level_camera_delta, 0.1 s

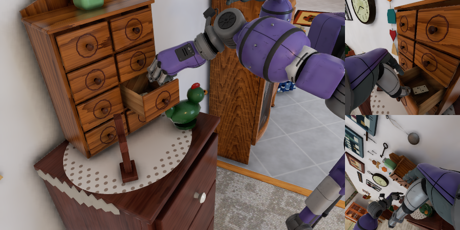R 222 221 924, -25 1 -97, -97 -3 25, 96, tips 15 -12 123, 21 106 124, 4 106 125, -13 107 122. L -51 355 671, -41 81 41, 85 17 50, 20, tips 15 -23 124, 15 -72 125, 6 -43 74, -10 -40 66. Camera 564, -3 58 81, 100 5 0

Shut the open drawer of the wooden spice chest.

R500500500500500500500 L516513484517490502499t500500500i500501500m500500500r500500500
